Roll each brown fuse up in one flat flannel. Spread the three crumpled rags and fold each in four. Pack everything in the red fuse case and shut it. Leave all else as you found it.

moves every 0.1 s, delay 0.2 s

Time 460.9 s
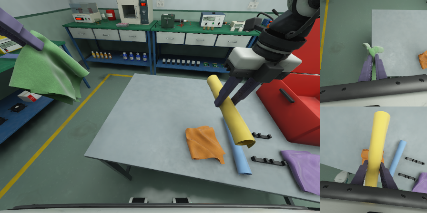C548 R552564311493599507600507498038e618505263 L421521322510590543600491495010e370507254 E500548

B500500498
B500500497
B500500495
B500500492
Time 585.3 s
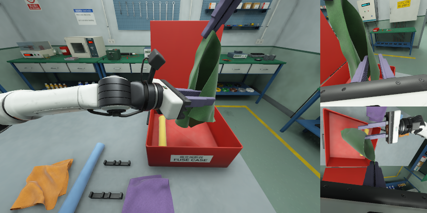C536 R529502337457589516410458489002e586485271 L535542320590525537538500407032e400535290 E500536

L497511499500503500500
L497511499
L497511499
L497511499e496502498
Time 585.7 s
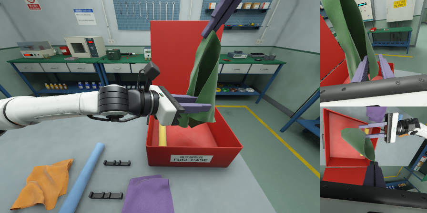C536 R529502337457589516410458489002e586485271 L534547320591525533534500406032e398537289 E500536

L497510499500501500500e497499498
L496510500e495504497
L496510500e495507497
L497509499e497506498
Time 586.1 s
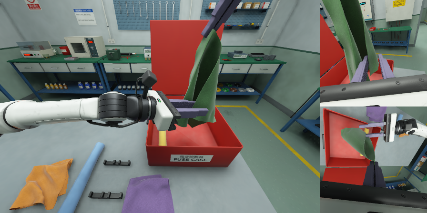C536 R529501337457589516410458489002e586485271 L532551319591525532533500406032e396538288 E500536

L497509499e497504498
L497508500e497505498
L498504501500501500500e500502499
L499503500e498501499
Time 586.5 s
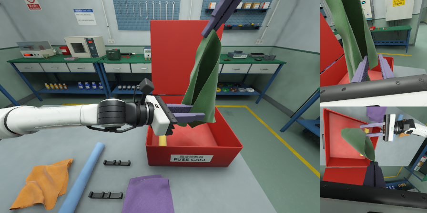C536 R530501337457589516410458489002e586485271 L531555319591525532533500406032e395541287 E500536

L500501500
hold
hold
hold
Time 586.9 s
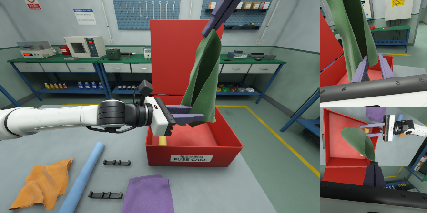C536 R529501337457589516410458489002e586485271 L531556319591525532533500405032e395541287 E500536

hold
hold
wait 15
L497501501501501497496
L494501501502503493490
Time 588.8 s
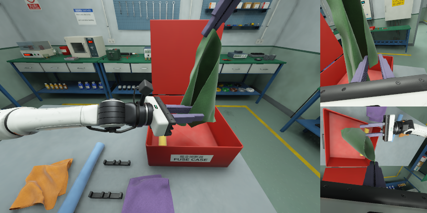C536 R529501337457589516410458489002e586485271 L531556319591525532533500405032e395541287 E500536

L493501501503503491500
L494501501503503491479
L497501502502503493500
L499501503501502495489
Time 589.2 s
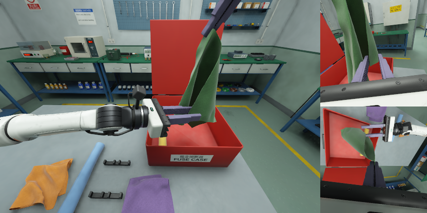C536 R529501337457589516410458489002e586485271 L528556320595515529529500404013e391548283 E500536

L499500503501501497500
L499500502501501498500
hold
L500500501500500499500
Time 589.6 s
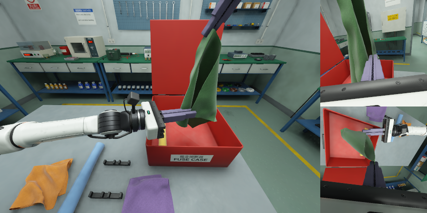C536 R529501337457589516410458489002e586485271 L527556321596508526526500404002e390550282 E500536

hold
hold
hold
hold
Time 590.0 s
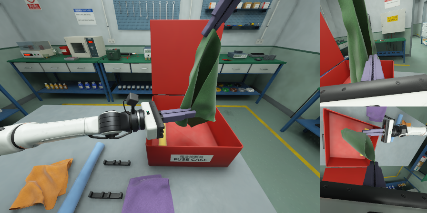C536 R529501337457589516410458489002e586485271 L527556321596507526526500403002e390551282 E500536

hold
hold
hold
hold
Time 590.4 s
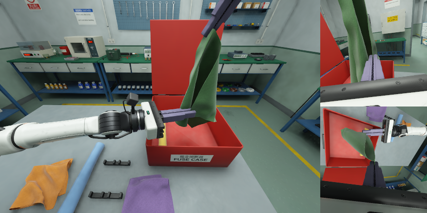C536 R529501337457589516410458489002e586485271 L527556321596507526526500403002e390551282 E500536

hold
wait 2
Le500503499
Le502507499
Le500509498
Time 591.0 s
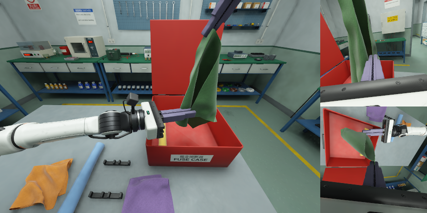C536 R529501337457589516410458489002e586485271 L527556321596507526526500403002e390551282 E500536

Le501510498
Le502514497
R501500499499501500500 L499498499500500501500e502509498
R505500498497505501500 L496494499500501503500e496490500
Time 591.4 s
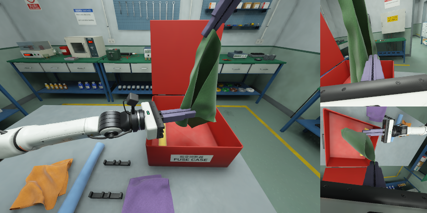C536 R529501337457589516410458489002e586485271 L527556321596507526526500403002e391556281 E500536

R509500496496509502500 L493490500500501506500e493473502
R512500495495511502500 L492488500500502507500e494470502
R513500495493512502500 L491487499500502508500e494475500
R513500496493513502500 L489485500500502508500e496480499
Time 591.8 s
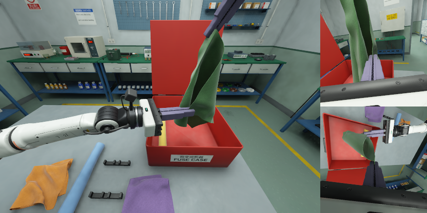C536 R532502336457589516410456499002e589485270 L525553321596512525525502403002e389548281 E500536

R514500496493514502500 L489484499499502509500
R515499494492515503500 L490484498499503509500
R516500493492515503500 L489484499500503509500
R516500494492515502500 L489483500500502509500
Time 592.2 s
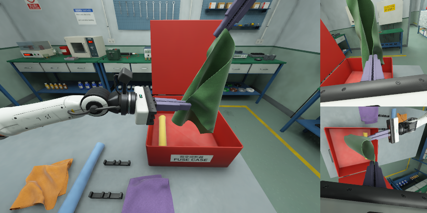C536 R538502334457589515414454522002e593485267 L521547321594525522522504402002e387540281 E500536

R515500494492515502500 L490483500499502510500
R515500494492515503500 L490483499499502510500
R515500494492515502500e507498490 L491484499499502509500
R514500494493514502500 L493484499500502509500
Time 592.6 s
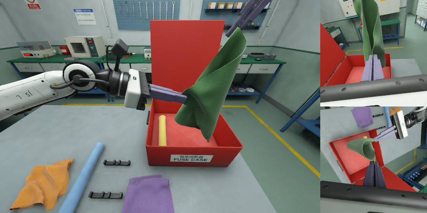C536 R545501331457589515424455547002e597486264 L516539320590539518517506402002e388532281 E500536

R513500494493513502500 L494485499500502509500
R514501494493513502500 L495485498499501509500
R514501493493513502500 L496485498499501509500
R514501492493513502500 L495484498500501509500
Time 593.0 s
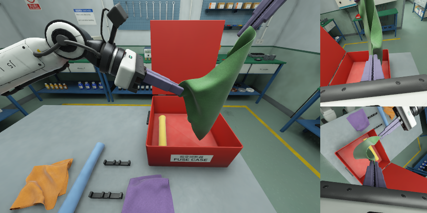C536 R551502328457589514438459567002e600486261 L513533320585551516514507401002e391524283 E500536

R514501492493513502500 L496484497500501509500
R514502492493513502500 L496484498500501509500
R515502491493513502500 L496484498500501510500
R515503491493513502500 L497484497500501510500
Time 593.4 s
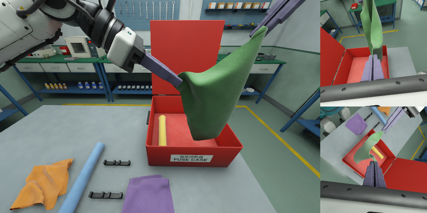C536 R557502325457589514454465582002e604487257 L511525319577562514511508401002e396515284 E500536

R514503491493512502500 L497485496499501510500
R514503491493512502500 L497485496499501509500
R513503492493512501500e506500490 L497485497500501509500
R513504492493512501500 L497485497500501509500
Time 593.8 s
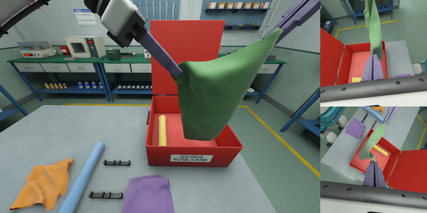C536 R564503321456589513472473592002e609488253 L509518317567573512508509401002e404505285 E500536

R512503492494511501500 L497486497500501509500
R512503492494510501500 L498487497500501508500
R511503492495510501500 L498488497500500507500
R510502493495509501500 L498489498500500506500e514482493
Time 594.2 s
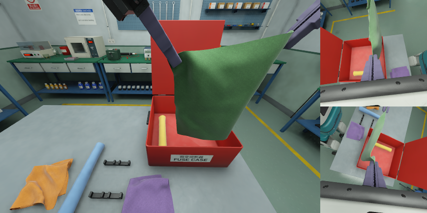C536 R569505317457589512489482598002e612489250 L508512316557581511505510401002e412497284 E500536

R509502495496508501500 L498490498500501506500e513483492
R507502496496506501500 L498492498500501505500e512487495
R505501497497505501500 L498494498500500504500
R503500498
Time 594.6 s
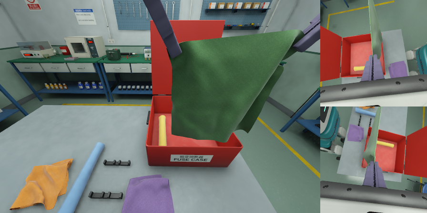C536 R573506314457589511503489599002e614490247 L507507315549587510504510401002e418490281 E500536

hold
hold
hold
hold
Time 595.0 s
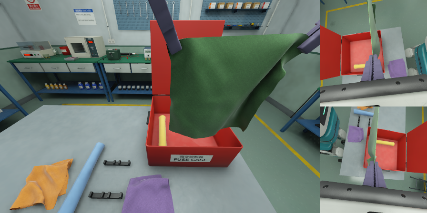C536 R574506314456589511506491599002e614491247 L507506314547588510504510401002e419489281 E500536

hold
hold
hold
hold
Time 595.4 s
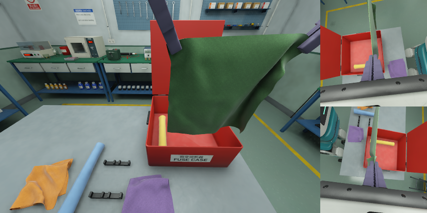C536 R574506314456589511506491599002e614491247 L507506314547588510504510401002e419490281 E500536

hold
hold
hold
hold
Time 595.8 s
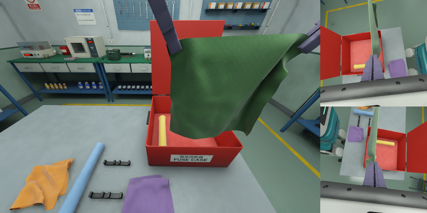C536 R574506314456589511506491599002e614491247 L507506314547588510504510401002e419490281 E500536

hold
hold
hold
hold
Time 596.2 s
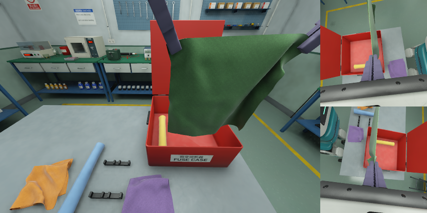C536 R574506314456589511506491599002e614491247 L507506314547588510504510401002e419490281 E500536

hold
hold
hold
hold
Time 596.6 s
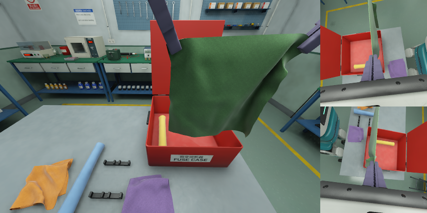C536 R574506314456589511506491599002e614491247 L507506314547588510504510401002e419490281 E500536

hold
hold
hold
hold
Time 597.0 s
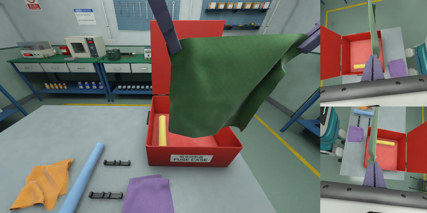C536 R574506314456589511506491599002e614491247 L507506314547588510504510401002e419490281 E500536

hold
hold
hold
hold
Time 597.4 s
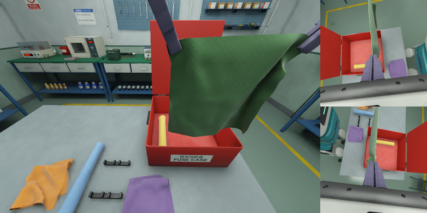C536 R574506314456589511506491599002e614491247 L507506314547588510504510401002e419490281 E500536

hold
hold
hold
hold
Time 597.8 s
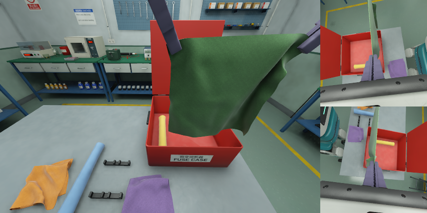C536 R574506314456589511506491599002e614491247 L507506314547588510504510401002e419490281 E500536

hold
hold
hold
hold
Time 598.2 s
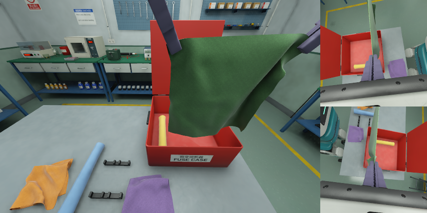C536 R574506314456589511506491599002e614491247 L507506314547588510504510401002e419490281 E500536

hold
hold
hold
hold
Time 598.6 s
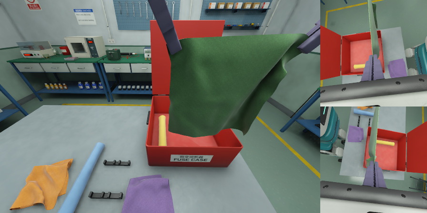C536 R574506314456589511506491599002e614491247 L507506314547588510504510401002e419490281 E500536

B495500500
B483500500
B469500500
L500498496 B457500500
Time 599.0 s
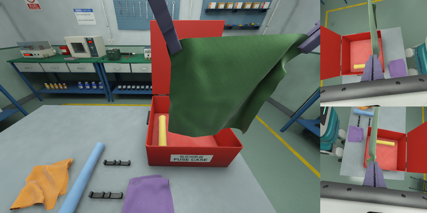C536 R574507314456589511506491599002e614490245 L507507314547588510504509401002e419489278 E500536

B448500499
L500499499500500500500 B442500499
B441500500
B444500500
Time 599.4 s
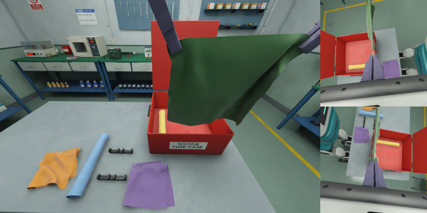C536 R574506314457589511506491599002e614491243 L507506314547588510504510401002e419489277 E500536

B451500500
B461500500
B473500500
B487500499
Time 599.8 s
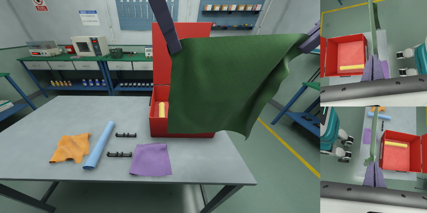C536 R574506314456589511506490599002e614491245 L507506314547588510504510401002e419490279 E500536

hold
hold
hold
hold
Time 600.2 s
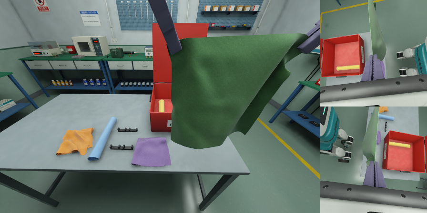C536 R574506314456589511506491599002e614491247 L507506314547588510504510401002e419490281 E500536

hold
hold
hold
R500500500 L500500500
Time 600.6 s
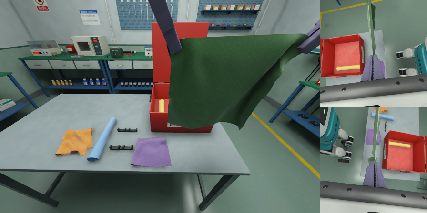C536 R574506314457589511506491599002e614491247 L507506314547588510504509401002e419490281 E500536

hold
hold
hold
hold
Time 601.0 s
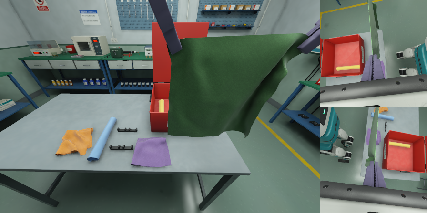C536 R574506314456589511506491599002e614491247 L507506314547588510504509401002e419490281 E500536

hold
hold
hold
hold
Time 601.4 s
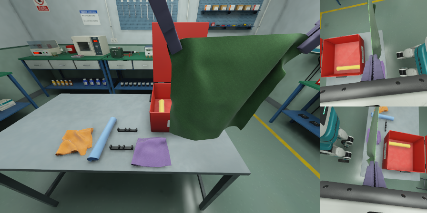C536 R574506314456589511506491599002e614491247 L507506314547588510504509401002e419490281 E500536

hold
hold
hold
hold
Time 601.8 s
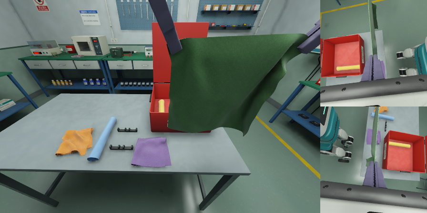C536 R574506314456589511506491599002e614491247 L507506314547588510504509401002e419490281 E500536

hold
hold
hold
hold
